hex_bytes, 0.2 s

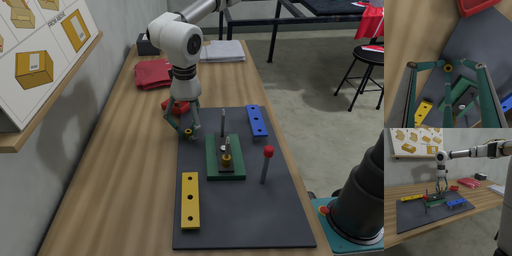R -31 516 586, 0 100 0, 100 0 -1, 17, tips 0 -15 198, 13 7 199, -13 7 199. Camera 542, -2 64 77, 100 4 0

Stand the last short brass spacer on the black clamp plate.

804808770800800800FCD800800800800800800800800800
